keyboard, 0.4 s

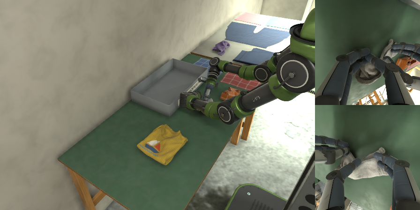R 269 967 1251, -26 93 -27, 24 33 91, 33, tips 0 -23 146, 12 22 147, -12 31 149. L 221 977 1191, 28 88 38, 52 -47 71, 0, tips 0 3 144, 12 -3 145, -12 0 146. Base. Camera 1004, -3 62 78, 100 4 0

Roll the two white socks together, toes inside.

R> x3 middle 0 -10 -2
